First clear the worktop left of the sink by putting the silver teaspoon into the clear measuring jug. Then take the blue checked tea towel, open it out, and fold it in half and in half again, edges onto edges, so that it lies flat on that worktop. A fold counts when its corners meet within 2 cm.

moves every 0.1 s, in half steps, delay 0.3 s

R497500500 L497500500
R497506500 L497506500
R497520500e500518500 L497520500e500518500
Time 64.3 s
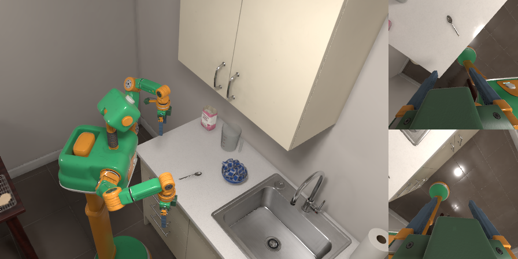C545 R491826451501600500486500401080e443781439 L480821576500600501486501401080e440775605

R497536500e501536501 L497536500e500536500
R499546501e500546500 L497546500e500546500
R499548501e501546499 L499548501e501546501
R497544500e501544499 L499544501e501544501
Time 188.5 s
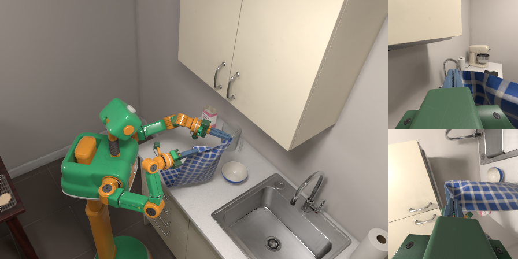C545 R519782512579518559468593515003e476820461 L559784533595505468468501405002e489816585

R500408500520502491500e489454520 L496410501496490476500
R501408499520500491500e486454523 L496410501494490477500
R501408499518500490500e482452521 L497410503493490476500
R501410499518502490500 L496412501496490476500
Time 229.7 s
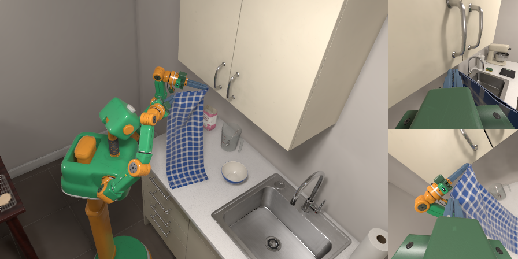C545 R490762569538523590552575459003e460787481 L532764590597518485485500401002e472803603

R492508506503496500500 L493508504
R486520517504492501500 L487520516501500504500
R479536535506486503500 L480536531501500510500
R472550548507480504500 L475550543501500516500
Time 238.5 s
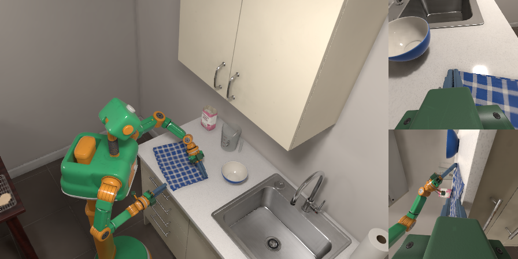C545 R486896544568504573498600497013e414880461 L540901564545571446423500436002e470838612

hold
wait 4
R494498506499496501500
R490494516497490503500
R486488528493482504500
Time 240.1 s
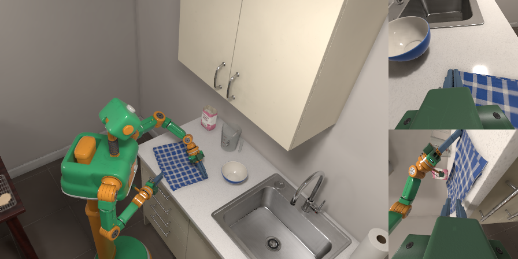C545 R479891563539520590492598481013e427882465 L540901564545571446423500436002e470838612

R485512569487480504500
R485510567487480504500
R486510559487482504500
R487508544490486504500
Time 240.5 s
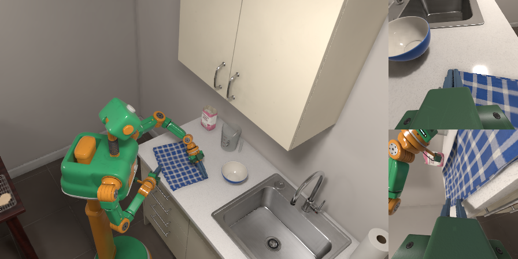C545 R476893577524530592493595471013e437882477 L540901564545571446423500436002e470838612

R492504528494492503500
R494500514497496500500
hold
hold
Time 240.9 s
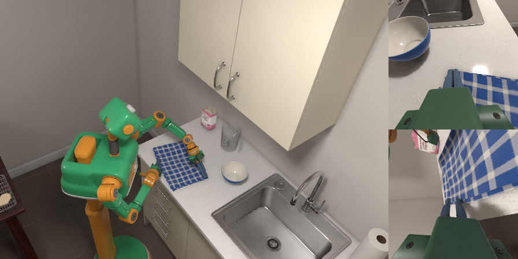C545 R474895588514537592494593463013e444880486 L540901564545571446423500436002e470838612

hold
R497502497
R496508499
R494510497
R497510497
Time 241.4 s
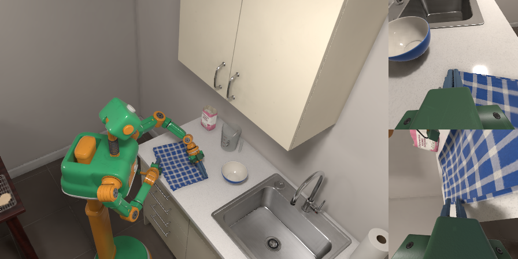C545 R473895588514538592494593463013e444879486 L540901564545571446423500436002e470838612

R497508497
R499506499
hold
R499500499
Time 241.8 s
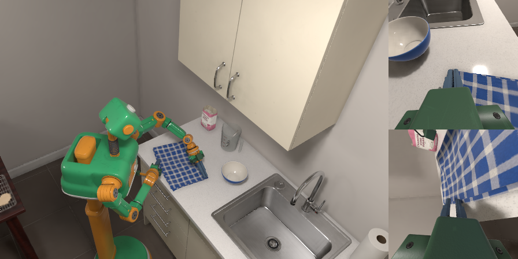C545 R473897588514538592494593463012e444880486 L540901564545571446423500436002e470838612

hold
R499500499
hold
hold
hold
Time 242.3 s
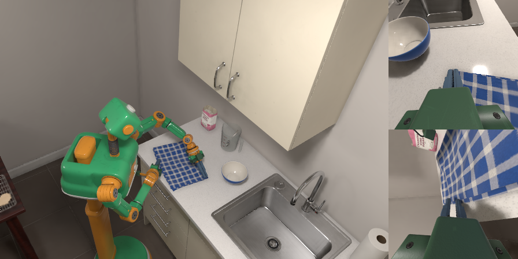C545 R473897588514538592494593463012e444880486 L540901564545571446423500436002e470838612

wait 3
R496500501
R494500506
R494500509
R494500509e513494504
R493500510
R493500510e520490503
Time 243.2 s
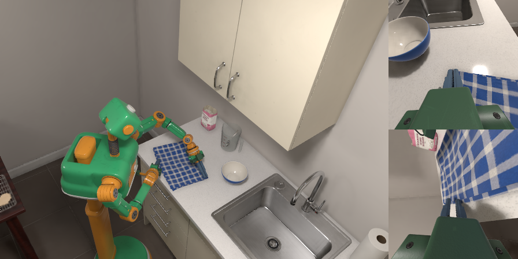C545 R473897589514538592494593463012e444879487 L540901564545571446423500436002e470838612

hold
hold
hold
hold
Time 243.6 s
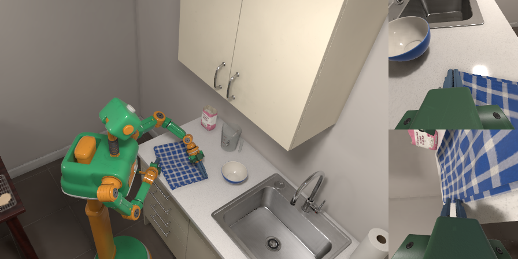C545 R472897591514538591495593462013e447878487 L540901564545571446423500436002e470838612

R497496497 L497498497500500500524
R499494496 L499498499
R499488493
R497484489503500500500 L499496499
R497482483503502500500 L499494499
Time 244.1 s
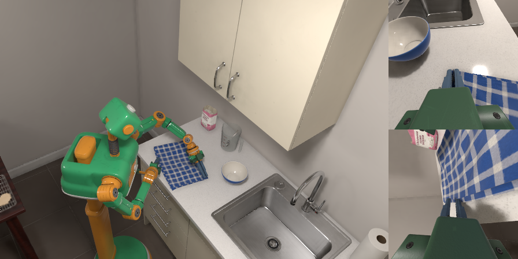C545 R472897591514538592494593463013e447878487 L541901564545571445423500436026e470838612

R501482476504506499500 L499490499
R507484459506514497500 L494484500
R513486445511520497500 L493478501
R515490433513526496500e435520458 L492474503
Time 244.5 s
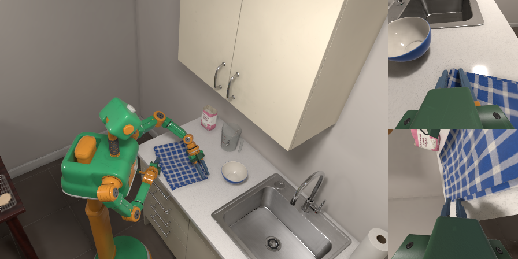C545 R472893588515536592494593464013e446879484 L541900564545571445423500436026e470838612

R518492428514528494500e418518463 L489470503
R524494425514528494500e415510469 L482468507501496501500
R527496425511528494500e424502475 L473464510501490501500
R529496428508526494500e436498479 L468464513501488501500
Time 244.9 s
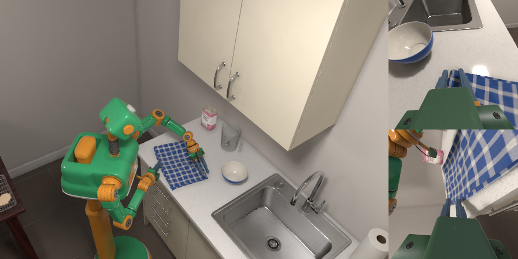C545 R476891575532528591491596474013e433883475 L540895565545571446423500436026e467836614

R529496433508524494500e446496483 L463464514503486503500
R522498449507520496500e463494489 L469472511503488503500
R515500465504514496500e475496494 L477482506501492501500
R508500480 L490492501
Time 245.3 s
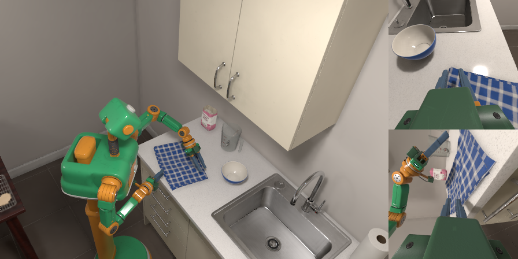C545 R482889560549519585490598483013e419883469 L534888568549572451429500430026e460832618

hold
hold
hold
L496498499
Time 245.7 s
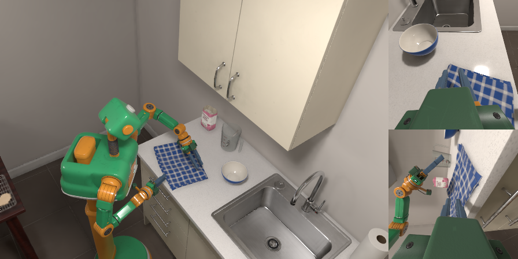C545 R485889555554517582491599486013e417882468 L531885569550573453432500427026e457831620

hold
R497500500 L494498506500498500500
R497502503499498501500 L490500521501494501500
R494506509e499502513 L483502548501486501500
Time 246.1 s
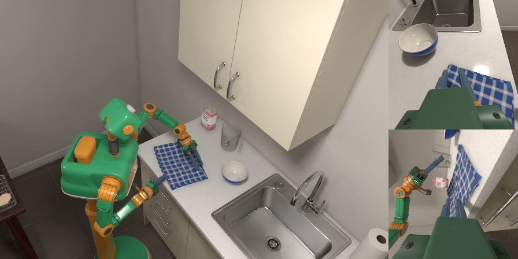C545 R485889555554517582491599486013e416882468 L531885569550573453431500427026e457831620

R492508514497496503500e499502518 L473504578501478501500
R489508517496494504500e501502518 L466504599501470501500
R490508518494492503500e509502514 L462504609500468503500
R492510517494492503500e511504514 L462508609501468504500
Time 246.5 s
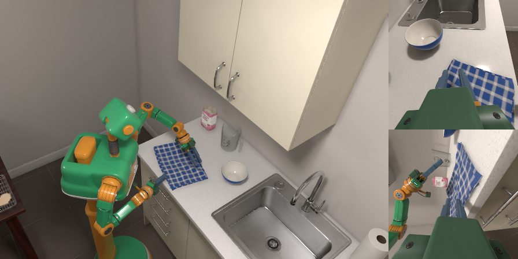C545 R484890557553519583490598484013e416882470 L528886579553574459439500421026e450830622

R493510518494494503500 L464510608503468503500
R494508520494494503500 L464512605503470503500
R496506521493496504500 L462516601503472503500
R499506521493498504500 L462520592503476503500
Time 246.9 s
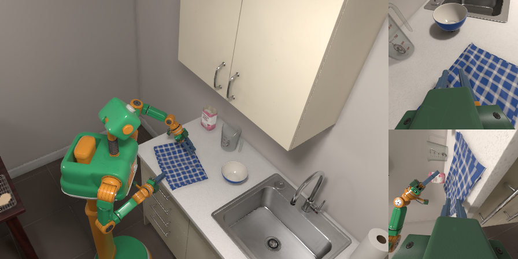C545 R482892562548523585488597480013e418883474 L520887602560575472458500409026e436828623

R497506520493498504500 L465522581501478504500
R499504516 L472524565503482503500
R500504508497498503500 L482526541501488501500
R500502503 L490526521
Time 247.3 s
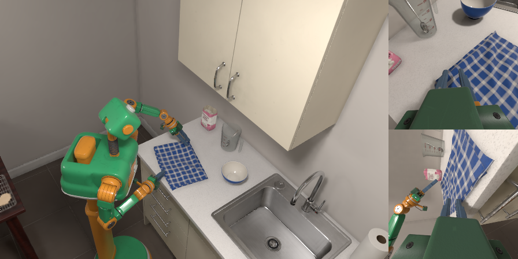C545 R482893567545529585486596475013e419883479 L513891622563576483475500403026e428828622

R499502499 L494526509501498501500
L497522503
R499502499 L499516499
L500508497
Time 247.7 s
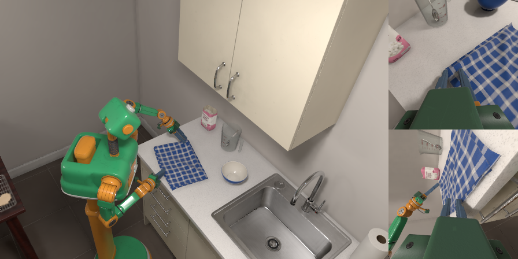C545 R482894568544530585485595473013e420883481 L510896628563576487480500402026e428829622

hold
L499500499
hold
hold
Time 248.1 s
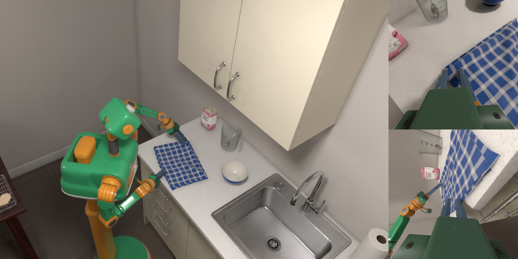C545 R482894568544530585485595473013e420883481 L510899628563577487480500402026e429830622

hold
L497502497
L497504497
L500506497
L500506497
L499506499
L499504499
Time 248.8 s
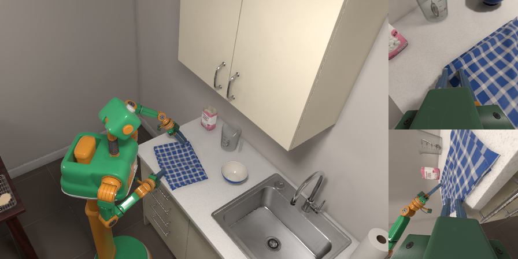C545 R482894568544530585485595473013e420883481 L510900628563577487480500402027e430830622

L499504496
L499504496
L500504497
L500504497
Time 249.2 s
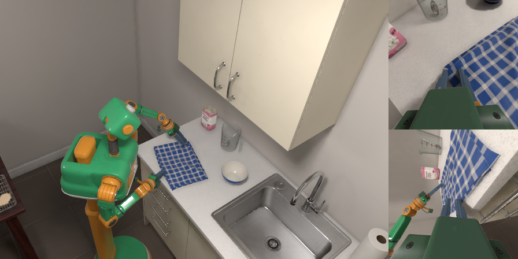C545 R482894568544530585485595473013e420883481 L510901628563577487480500402026e430831623

hold
hold
hold
R499500499
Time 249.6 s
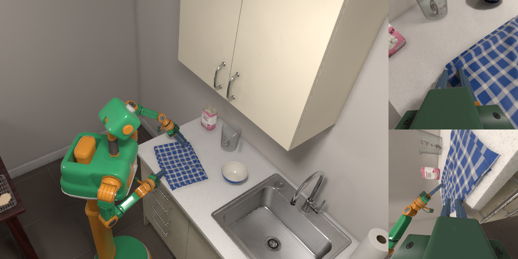C545 R482894568544530585485595473013e420883481 L510902628563577487480500402026e430831623

L499498499
L499490499
L499478496
L494466492500502500500
L487460484500506497500
L480466472500514497500
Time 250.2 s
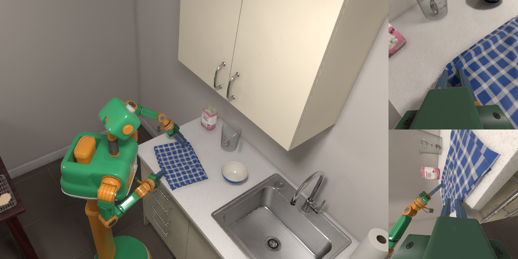C545 R482894569544530585485595473013e420883481 L510901628563577487480500402026e429830622

L470476459499522496500
L460486449497530494500
L453492442497534494500
L450496439497536494500
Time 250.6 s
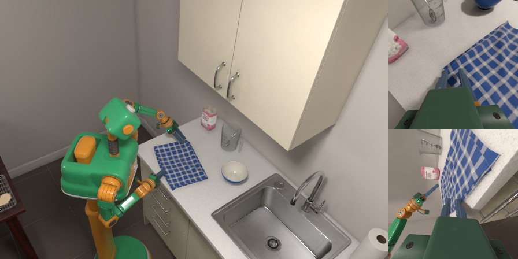C545 R482894568544530585485595473013e420883481 L507894624563576483474500404026e423829621

L450498439499538496500
L452502441497538497500
L452504444497538497500
L452510446497538497500
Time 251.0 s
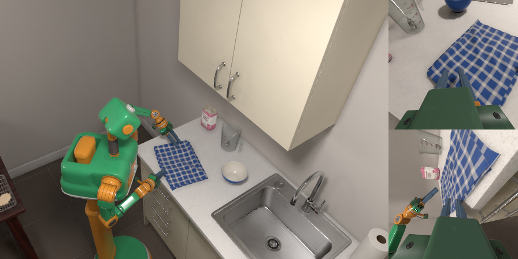C545 R482894569544530585485595473013e420883481 L498892613560573467452501413026e415832618

L455512449497536500500
L457514455499534501500
L463518461500530500500
L474522472500520500500
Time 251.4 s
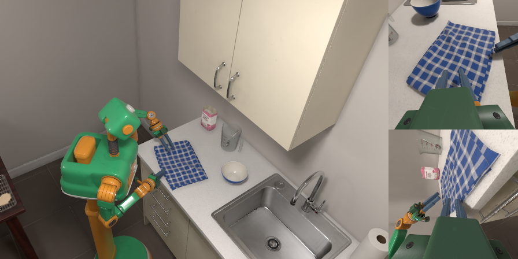C545 R482894568544530585485595473013e420883481 L488893602551571451430501428026e412834616

L484522484499512501500
L493518493
L497512497
hold
